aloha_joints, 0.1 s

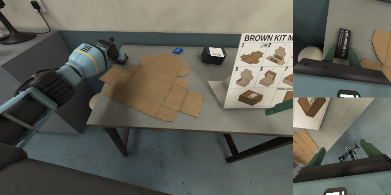R joints 97 79 -49 117 98 -92 66, 448 -376 913, 13 23 -96, -47 -84 -26, 110. L joints 107 21 -61 36 52 -48 16, 841 312 816, 69 0 -72, 0 -100 0, 39. Torso joints 316. Base. Head 11 49. Camera 218 15 1213, 64 13 -76, 20 -98 0
[1.867, 0.365, -1.070, 0.636, 0.907, -0.842, 0.276, 0.35, 1.684, 1.376, -0.848, 2.037, 1.717, -1.602, 1.158, 1.00, 0.316, 0.000, 0.000, 0.000, 0.197, 0.862]

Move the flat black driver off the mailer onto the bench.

[1.870, 0.365, -1.070, 0.637, 0.908, -0.847, 0.276, 0.25, 1.841, 1.291, -1.000, 2.050, 1.673, -1.617, 1.200, 1.00, 0.315, 0.000, 0.000, 0.000, 0.197, 0.862]
